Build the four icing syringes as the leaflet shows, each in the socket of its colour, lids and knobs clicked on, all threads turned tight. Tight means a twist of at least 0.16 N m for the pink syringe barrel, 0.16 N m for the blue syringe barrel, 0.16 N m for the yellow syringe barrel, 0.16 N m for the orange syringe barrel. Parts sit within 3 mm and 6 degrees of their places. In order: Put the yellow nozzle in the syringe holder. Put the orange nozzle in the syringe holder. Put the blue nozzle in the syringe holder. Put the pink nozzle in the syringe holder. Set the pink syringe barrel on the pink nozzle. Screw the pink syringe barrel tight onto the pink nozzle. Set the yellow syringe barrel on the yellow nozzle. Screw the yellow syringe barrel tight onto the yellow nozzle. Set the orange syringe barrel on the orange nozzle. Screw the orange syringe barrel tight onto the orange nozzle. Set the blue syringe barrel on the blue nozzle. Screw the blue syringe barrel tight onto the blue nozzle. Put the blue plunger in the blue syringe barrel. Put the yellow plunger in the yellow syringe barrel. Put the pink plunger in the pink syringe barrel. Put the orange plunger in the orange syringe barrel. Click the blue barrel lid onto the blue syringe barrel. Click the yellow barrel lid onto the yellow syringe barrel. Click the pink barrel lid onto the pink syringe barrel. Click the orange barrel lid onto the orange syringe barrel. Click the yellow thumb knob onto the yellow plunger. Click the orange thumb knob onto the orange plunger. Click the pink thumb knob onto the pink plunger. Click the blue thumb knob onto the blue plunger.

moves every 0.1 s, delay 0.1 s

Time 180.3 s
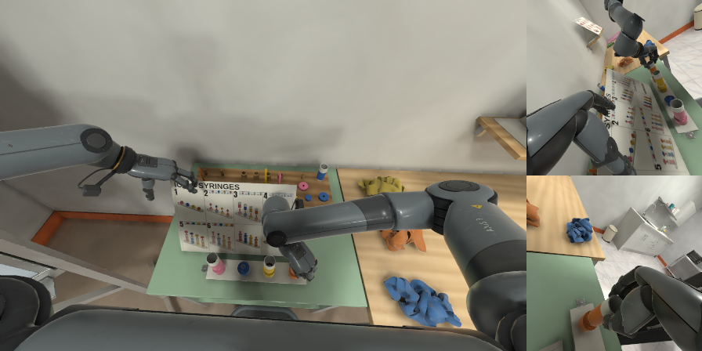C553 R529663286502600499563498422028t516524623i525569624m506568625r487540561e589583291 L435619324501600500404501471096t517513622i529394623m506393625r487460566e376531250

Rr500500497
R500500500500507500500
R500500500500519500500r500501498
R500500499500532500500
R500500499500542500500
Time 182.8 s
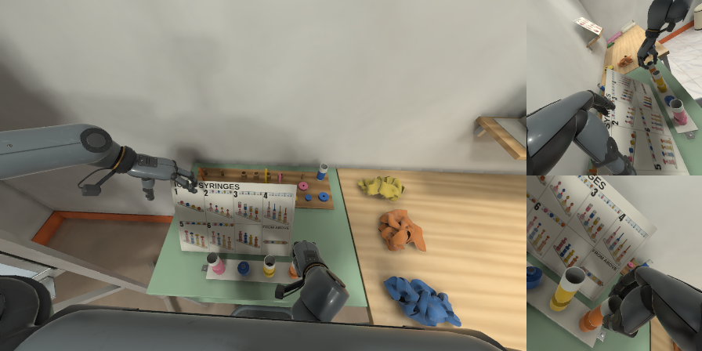C553 R526664286501600498518502598028t517524624i525569625m506568625r486543556e573612190 L435619324501600500404501471096t517513622i529394623m506393625r487460566e376531250

R500500500501524499500t501511498i500495499m500495498
Rt500499500i500499500m500499500
R500500501500502499500i500501500m500501500
Rt500499500i500502500m500502500
R500500500500494500500t500499500i500503500m500503500
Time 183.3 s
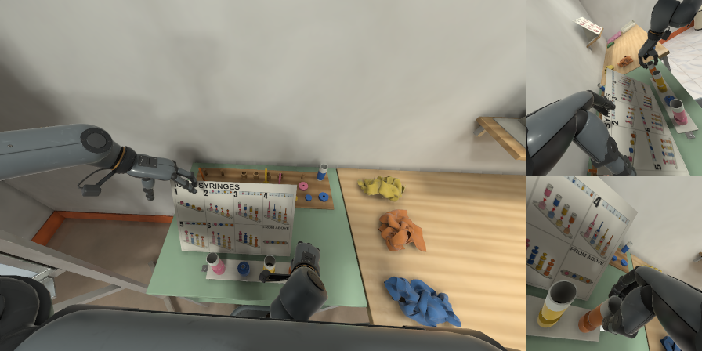C553 R526664286502600499538501592032t517522624i526570625m506569625r486543556e564613188 L435619324501600500404501471096t517513622i529394623m506393625r487460566e376531250

R499500500500483500500t500498500i500503500m500503500
R500500500500470500500t500494500i501507500m500507500r500498504e544494508
R501500500499459500500t500495500i500505500r500497506
R501500500499453501500r500498507e571483530
R501499500500450501500t500499500r500499506
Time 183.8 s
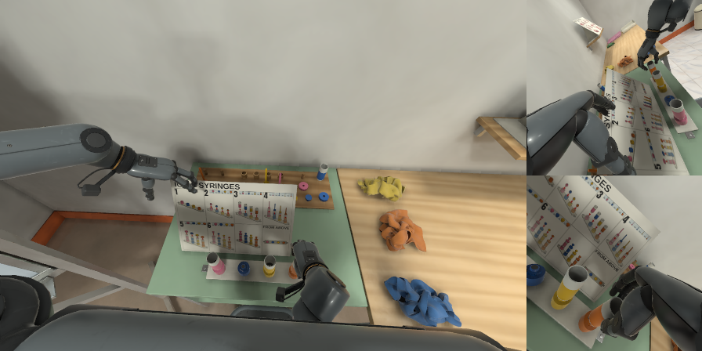C553 R526665286502600499470502595045t517516624i526577625m506577625r487540563e589609196 L435619324501600500404501471096t517513622i529394623m506393625r487460566e376531250

R500499500500450501500r500500504
R499499500499450501500
R499499499499450501500r500500501
R500500499499450501500r500500501
R502500500498451500500e522457577
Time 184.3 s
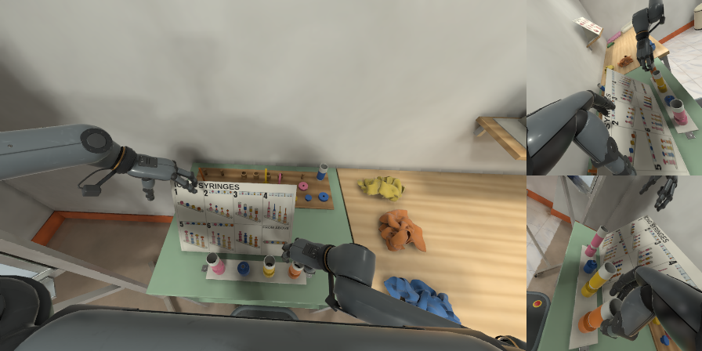C553 R526665286502600500408502540045t517516624i526577625m506577625r487540566e619589232 L435619324501600500404501471096t517513622i529394623m506393625r487460566e376531250

R503499501498451500500
R501499500499450500500e497477561
R500499499499450500500
R499499498498450500500
R499498499498449500500
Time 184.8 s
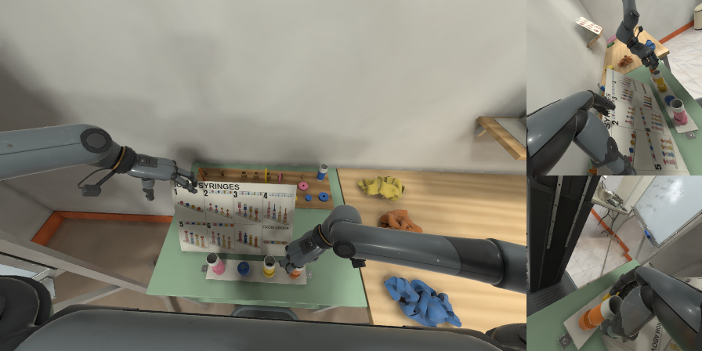C553 R528664286502600500418502443045t517516624i526577625m506577625r487540567e617579263 L435619324501600500404501471096t517513622i529394623m506393625r487460566e376531250

R499499499498449500500
R500500499498449500500
R500500500499450500500
R500499500499450499500
R500499500500450499500
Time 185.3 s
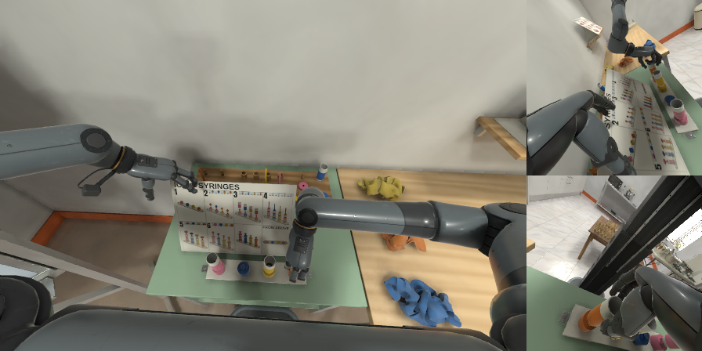C553 R528664286501600499498499400045t517516624i526577625m506577625r487540567e601582282 L435619324501600500404501471096t517513622i529394623m506393625r487460566e376531250

R500500500500450499500
R501500500500455499500t500506500i500495500m500494500
R501500500500463499500
R500500499500476500500t500505500i500495500m500494500
R500500499500489500500t500505500i500495500m500494500
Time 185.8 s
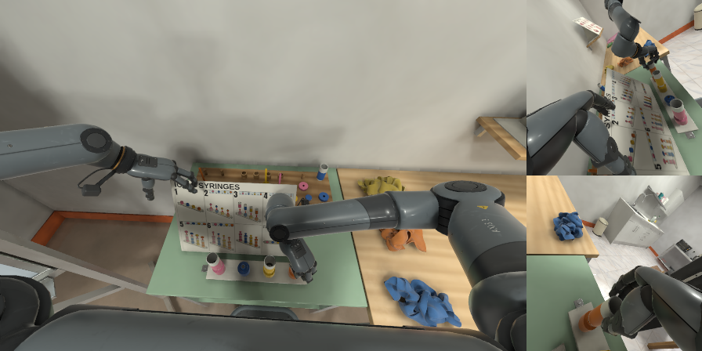C553 R529664286501600499558498419034t517521624i526572625m506571625r487540567e590582291 L435619324501600500404501471096t517513622i529394623m506393625r487460566e376531250

Rt500505500i500495500m500494500
R500500500t500500499i500497500m500499500
Rt501508498i500497499m500497498r500500499
Rt501516496i500494498m500494497r500500497
Rt502522495i499491498m500491497
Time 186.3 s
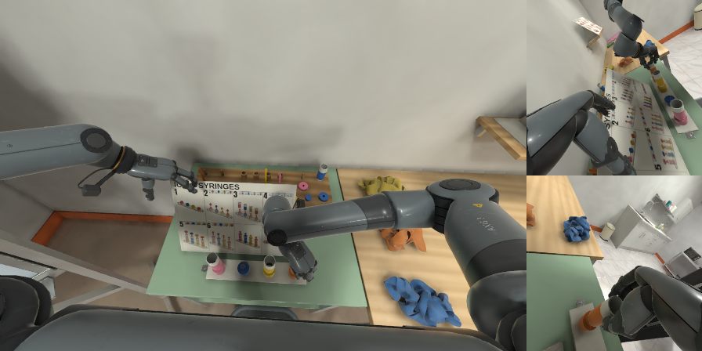C553 R529664286502600499560498420029t517523623i526569624m506568624r487540565e589582291 L435619324501600500404501471096t517513622i529394623m506393625r487460566e376531250

Rt502520495i499491498m500491497r500500497
Ri499490498m500490497r500500497
Rr500500497
Rr500500497
hold
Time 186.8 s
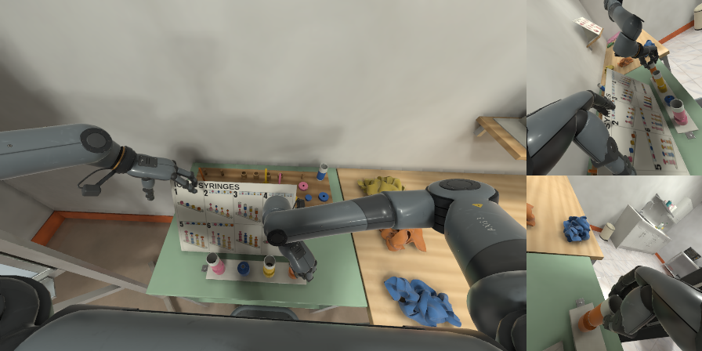C553 R529664286502600499560498420028t517524623i526569625m506568625r487540560e589582291 L435619324501600500404501471096t517513622i529394623m506393625r487460566e376531250

R500499500500508500500r500501497
R500499500500520500500
R500500500500533500500e517499489
R500500500500543500500r500501499
R500500500500548500500
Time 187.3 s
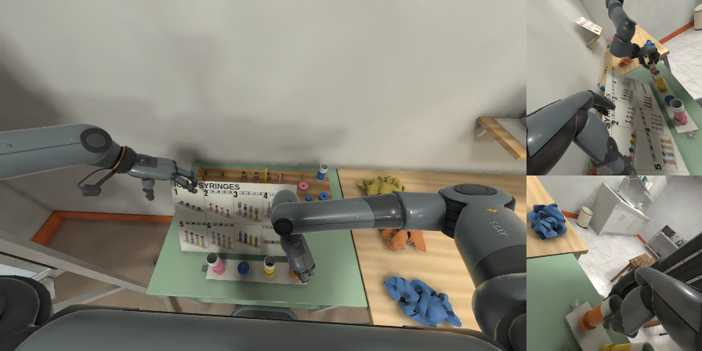C553 R528664286502600499509498400029t516524623i526569625m506568625r487542557e596582287 L435619324501600500404501471096t517513622i529394623m506393625r487460566e376531250

R500500499500550500500
R500500499500550500500
R500500500501550500500
R500500500501550500500e529491465
R500500500501550501500
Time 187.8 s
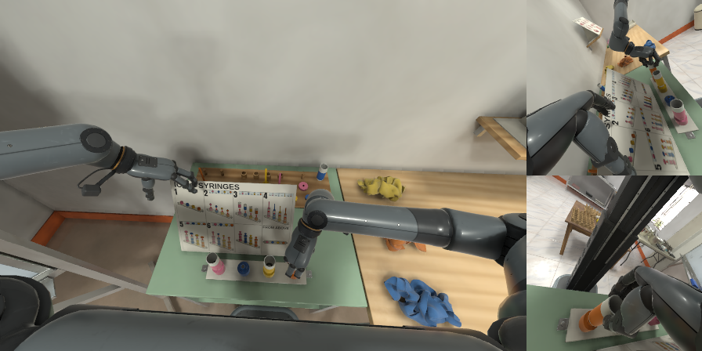C553 R528664286503600498425501434029t516524623i526569625m506568625r487542557e612581270 L435619324501600500404501471096t517513622i529394623m506393625r487460566e376531250

R500501500501550501500
R500501500501550501500
R500500500501549501500
R499500500501548501500
R499500499501548501500
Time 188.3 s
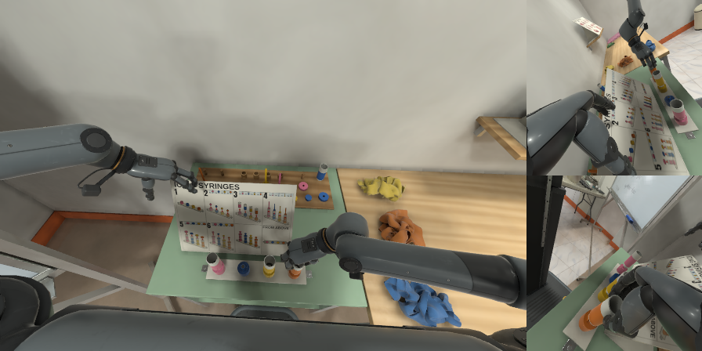C553 R527665286502600498401502512029t516524623i526569625m506568625r487542557e621581246 L435619324501600500404501471096t517513622i529394623m506393625r487460566e376531250

R498500499501548500500
R498500500501549500500
R500500500502550499500
R501500500502551499500
R500500501501551499500
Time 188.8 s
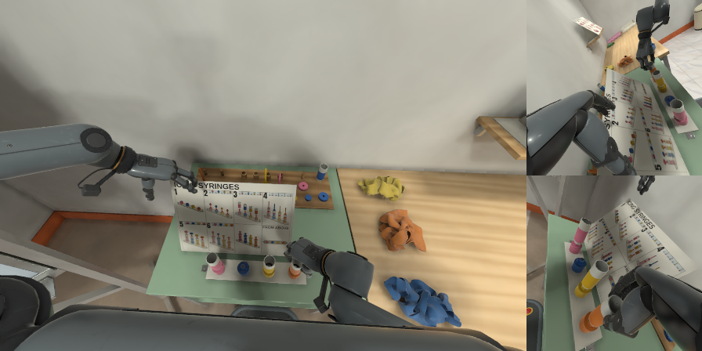C553 R526665286500600498458502590028t516524623i526569625m506568625r487542557e605602208 L435619324501600500404501471096t517513622i529394623m506393625r487460566e376531250

R500500501501551498500
R500500501501551498500e424523462
R500500500501544498500
R500500500501535499500t503518495r500501499
R500499500500523499500t501509499i500495499m500495499
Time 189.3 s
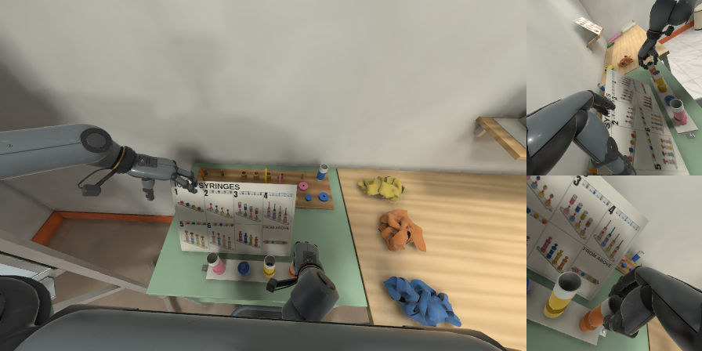C553 R526665286501600499530501595029t516524623i526569625m506568625r486543557e570613190 L435619324501600500404501471096t517513622i529394623m506393625r487460566e376531250

Rt500499500i500501500m500500501r500499500
R500500500m500501500r500499501
Rt500499500i500502500m500502500
R500500500500493500500t500499500i500502500m500502499
R500500500500482500500t500497500i500503500m500503500
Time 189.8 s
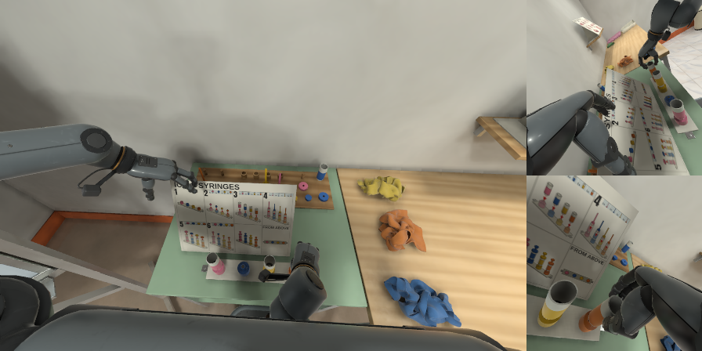C553 R526665286502600498531501595034t516521624i526572625m506571625r487542557e567614190 L435619324501600500404501471096t517513622i529394623m506393625r487460566e376531250

R500500500500468500500t501494500i501506500m500507500r500499504e547492509
R501500500500456501500t501496500m500506500r500499505
R501500500499450501500i500503500r500499505
R501499500499449501500r500499505e575473548
R500499500500448501500r500499504
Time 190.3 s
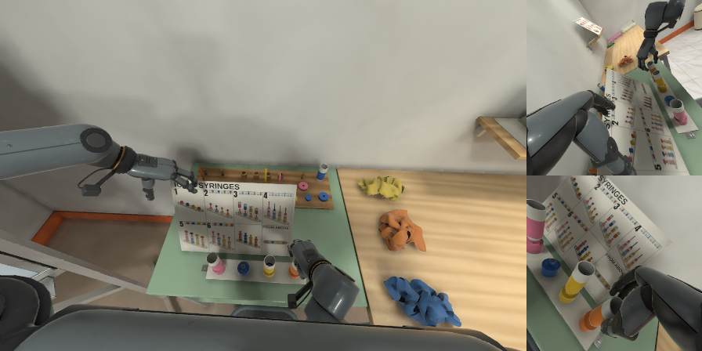C553 R526665286502600499448502586044t517517624i526577625m506577625r487540564e599605204 L435619324501600500404501471096t517513622i529394623m506393625r487460566e375531250

R499499500499448501500r500500503
R499500500499449501500
R501499500499450501500
R502499500499451501500
R502499500499452500500e502467567
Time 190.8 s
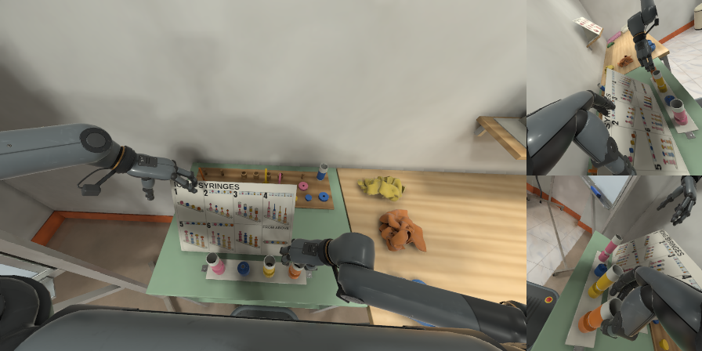C553 R527665286502600500401502517045t517517624i526577625m506577625r487540566e621582244 L435619324501600500404501471096t517513622i529394623m506393625r487460566e376531250

R501499500499451500500
R500499499498449500500e484494551
R500499499498448500500
R499499499498448500500
R499499499498448500500
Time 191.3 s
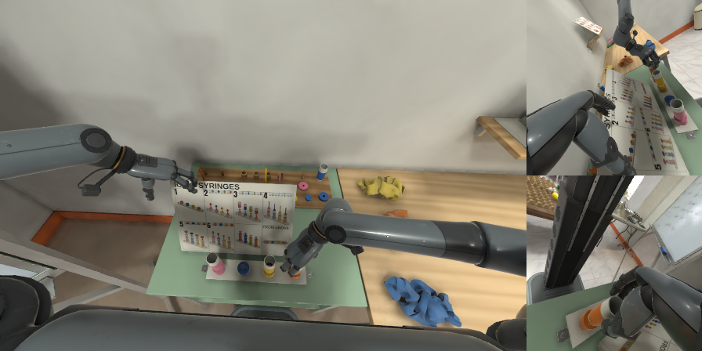C553 R528665286501600500428501430045t517517624i526577625m506577625r487540566e613578270 L435619324501600500404501471096t517513622i529394623m506393625r487460566e376531250

R500499499499447499500
R500499500499447499500
R500500500499448499500
R500500500499448500500e466500530
R500500500500448500500
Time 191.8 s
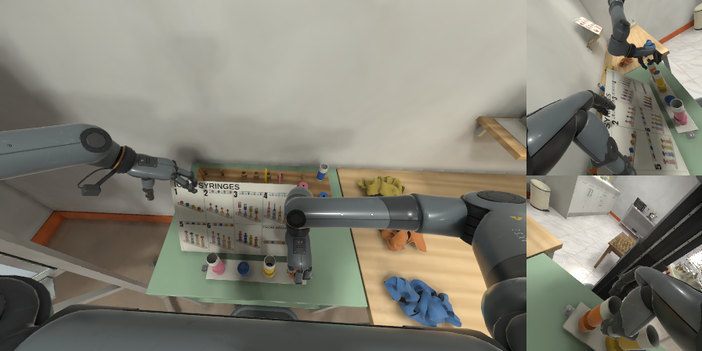C553 R528664286501600498518498402045t517517624i526577625m506577625r487540566e596581287 L435619324501600500404501471096t517513622i529394623m506393625r487460566e376531250

R500500500500448499500
R501500500500448499500
R500499500500452500500t500505500i499494500m500494500
R499499500500462500500e479487516
R500500500501475500500t500505500i499494500m500494500e482481516
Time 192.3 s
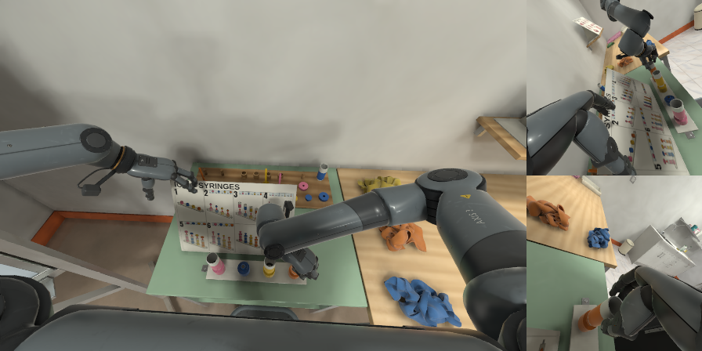C553 R529664287501600498590498456035t517520624i526572625m506572625r487540566e582578297 L435619324501600500404501471096t517513622i529394623m506393625r487460566e376531250

R500500500500488500500t500504500i499494500m500494500
Rt500504500i499494500m500494500
Rt500499500i500498500m500494500
Rt501505499i500497499m500498499
Rt501513497i500494498m500496497r500500498
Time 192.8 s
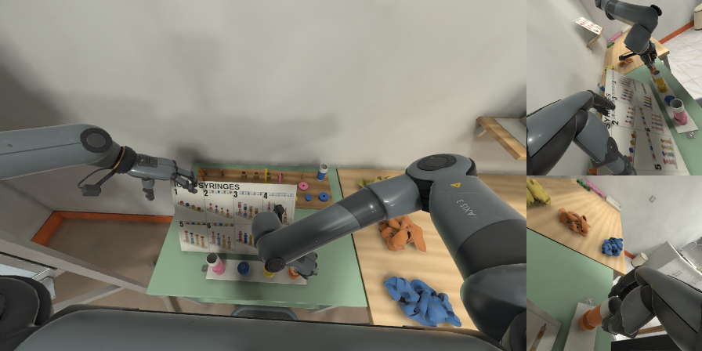C553 R529664287502600498592498461031t517520624i525568625m506567625r487540566e580575299 L435619324501600500404501471096t517513622i529394623m506393625r487460566e376531250

R500500500t502521495i499491498m500493497r500500497
Rt502521495i499490498m500492497r500500497
Rt502521495i499489497m500491497r500500497
Rt502520495r500500497
Rr500500497
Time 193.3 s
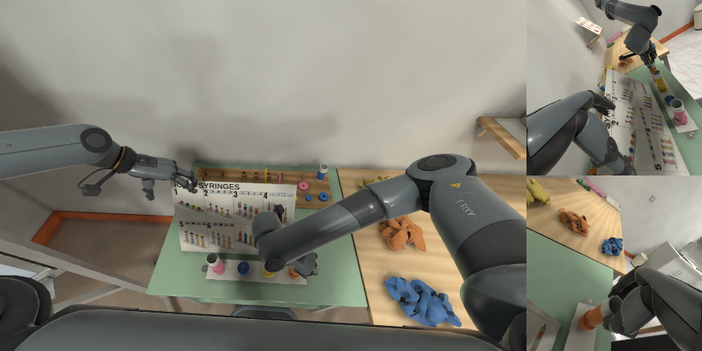C553 R529664287502600498592498461028t516523623i525568625m506567625r487541562e580575299 L435619324501600500404501471096t517513622i529394623m506393625r487460566e376531250

R500500500501501500500t503522494i499488497m500490496r500500497
R500500500501509500500t504531490i499483495m500485494
R500500500500521500500t504532489r500501498
R500500500500536500500t504533489i499482495m500484494r500501498
R500500500500548499500
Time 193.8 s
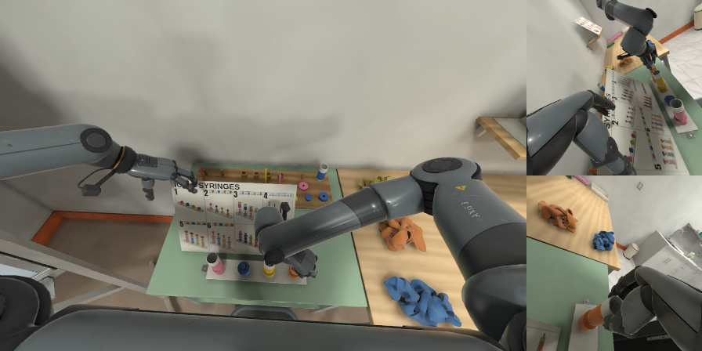C553 R529664287502600499576498435027t516524623i525567625m506567624r487541558e584577297 L435619324501600500404501471096t517513622i529394623m506393625r487460566e376531250

R500500499500553500500t505533488i499482494r500501499
R500500499500555500500r500501499
R500500499500555500500e534499476
R500500500500555500500
R500500500500555500500
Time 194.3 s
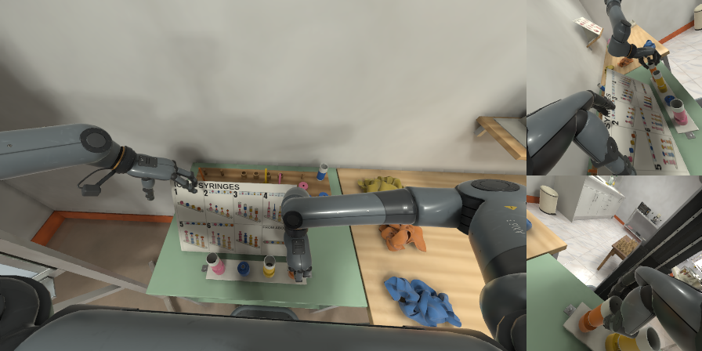C553 R528664286503600498473499404027t515524623i525567625m506567625r486542557e601578285 L435619324501600500404501471096t517513622i529394623m506393625r487460566e376531250

R500500500501555501500
R500500500501555501500e534489462
R500500500501555501500
R499500500501547501500
R499500499501537501500
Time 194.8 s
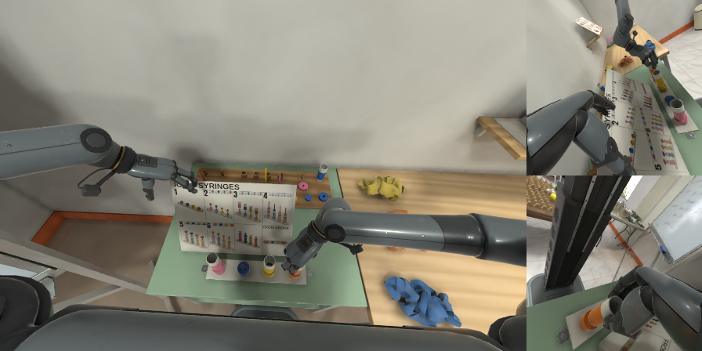C553 R528665286502600498408501460027t515524623i525567625m506567625r486542557e617574265 L435619324501600500404501471096t517513622i529394623m506393625r487460566e376531250

R500500500501532501500
R500500500501531500500
R499500500501531500500
R499500499501531501500
R500500499501531500500
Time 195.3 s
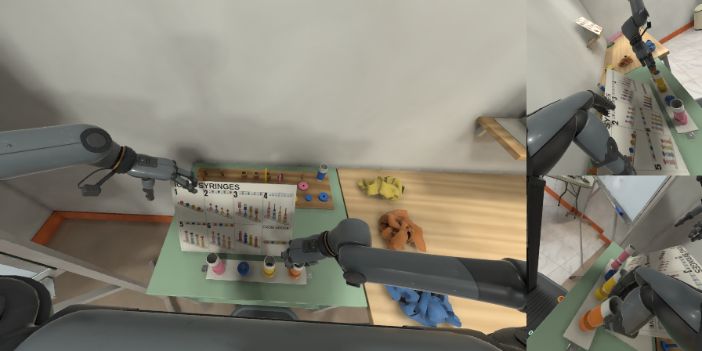C553 R528665286502600498403502525027t515524623i525567625m506567625r486542557e622579247 L435619324501600500404501471096t517513622i529394623m506393625r487460566e376531250

R499500499501531500500t507533488
R499500500501531500500
R499500500501531499500
R499500500501531499500
R500500500502531499500
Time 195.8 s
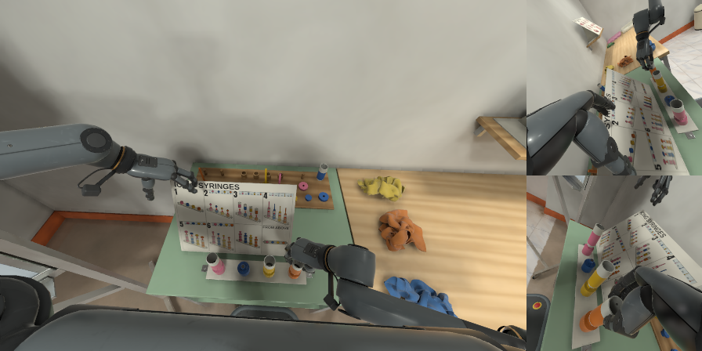C553 R527665286501600497429503570027t515524623i525567625m506567625r486542557e616593223 L435619324501600500404501471096t517513622i529394623m506393625r487460566e376531250

R500500500500492500500
hold
hold
hold
hold
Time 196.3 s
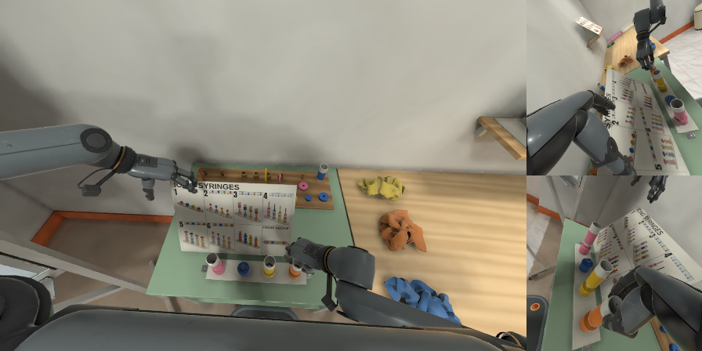C553 R527665286501600497424503565027t517523624i525567625m506566625r486542557e617592225 L435619324501600500404501471096t517513622i529394623m506393625r487460566e375531249

R499500498500501500500
R499500500500506500500
R500500501500510499500
R500500500500508500500
R500500500501503500500
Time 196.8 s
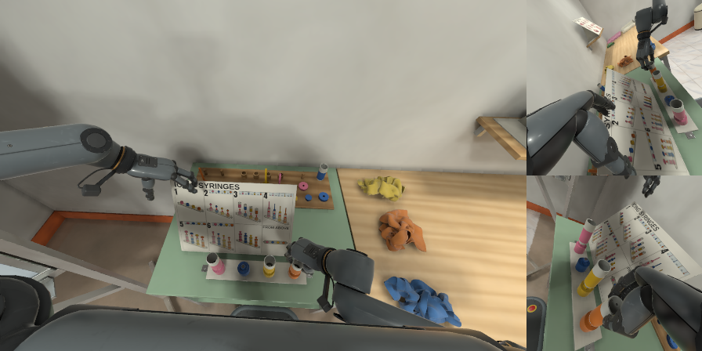C553 R527665286501600497431503572027t516523624i525567625m506566625r486542557e615594221 L435619324501600500404501471096t517513622i529394623m506393625r487460566e376531250

hold
hold
hold
R500500500500501500500
R500500500500506500500
R500500500500511500500
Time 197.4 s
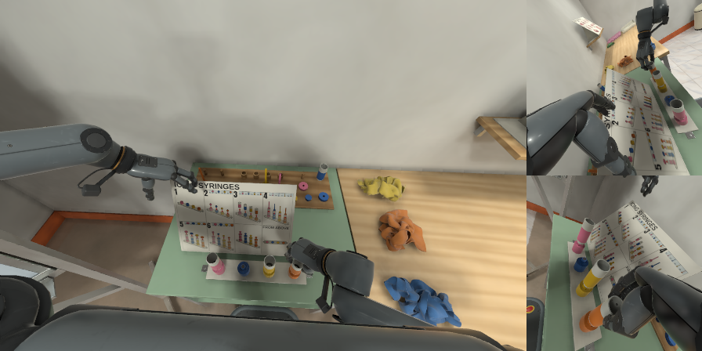C553 R527665286501600498433503575027t515524623i525567625m506567625r486542557e614596219 L435619324501600500404501471096t517513622i529394623m506393625r487460566e376531250

R500500500500508500500
hold
hold
hold
Rt510533488
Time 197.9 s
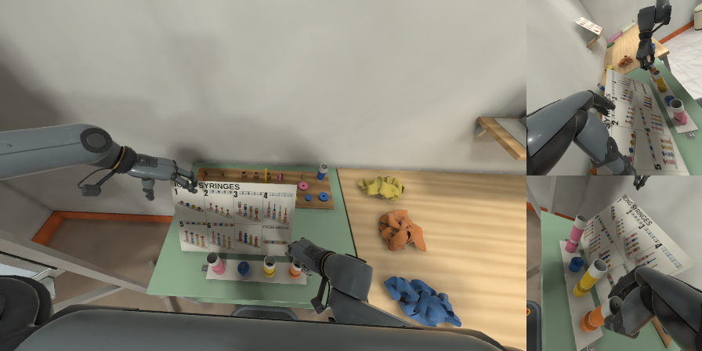C553 R527665286501600498438503579027t514524623i525567625m506567625r486542557e612597217 L435619324501600500404501471096t517513622i529394623m506393625r487460566e376531250

hold
hold
hold
hold
hold
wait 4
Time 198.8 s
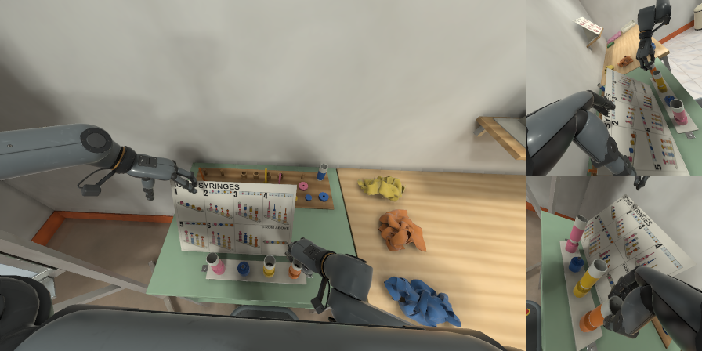C553 R527665286501600498438503578027t515524623i525567625m506567625r486542557e612597217 L435619324501600500404501471096t517513622i529394623m506393625r487460566e376531250

Rt510533488
hold
hold
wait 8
R500500500500493500500 L495502500
R500500500500486500500t508526492i499487496m500488495 L490504500
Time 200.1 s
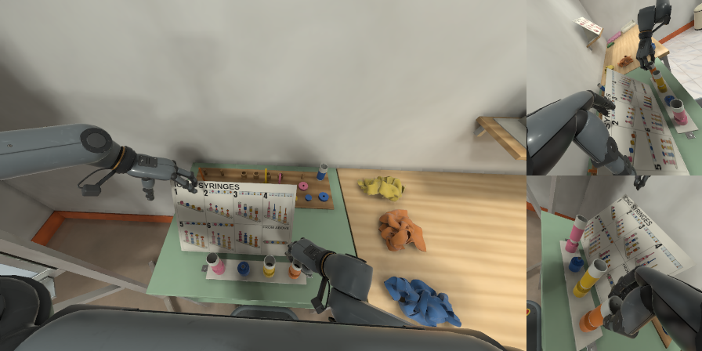C553 R527665286501600498437503578027t516524624i525567625m506567625r486542557e613596219 L435619324501600500404501471096t517513622i529394623m506393625r487460566e376531250

R500500500500489500500t502509498i500495499m500496499 L482507501
R500500500499496500500t498500500i500501500m500501500 L475509501
Rt497499500m500502500 L471510500
R499500499t498499500i500501500m500502500 L471511499
Rt499499500i500502500m500503500 L477509499
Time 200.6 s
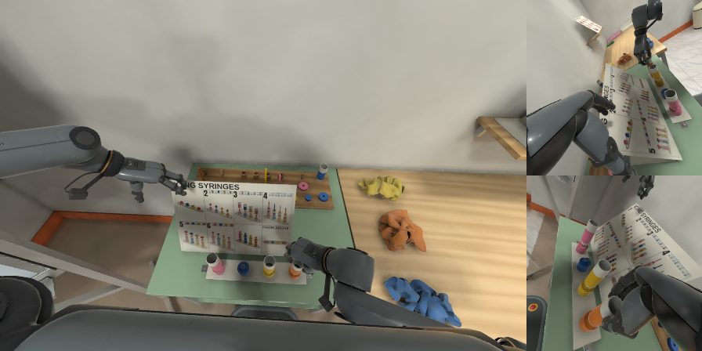C553 R527665286502600497427503568032t516521624i525569625m506568625r486542557e616593223 L423624324501600500404501471096t517513622i529394623m506393625r487460566e376531249

R500499500t500496500i501505500m500506500r500499502 L485506500
R501494500t501494500i501508500m500509500r500499505 L493502501
R501488500t501500500i500502500m500502500r500499505
R503482502500501500500t501498500i500504500m500503500r500499506
R506478505500502500500r500499505 L500500499
